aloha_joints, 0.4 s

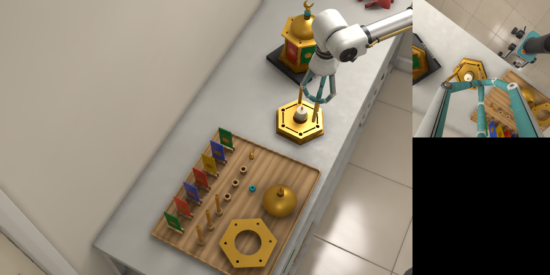R joints 90 83 -98 126 85 -84 -47, 424 -421 1053, 0 1 -100, 0 100 1, 1, tips 0 -7 199, 6 3 200, -6 4 199. Torso joints 504. Base. Camera 268 535 2274, 28 -48 -83, -91 -40 -8
[1.568, 1.456, -1.706, 2.191, 1.489, -1.458, -0.828, 0.01, 0.000, -0.007, 0.199, 0.006, 0.003, 0.200, -0.006, 0.004, 0.199, 0.504, 0.000, 0.000, 0.000]

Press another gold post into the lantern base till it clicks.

[1.527, 1.495, -1.723, 2.180, 1.451, -1.416, -0.873, 0.01, 0.000, 0.003, 0.195, -0.008, -0.005, 0.193, 0.008, -0.004, 0.193, 0.504, 0.000, 0.000, 0.000]
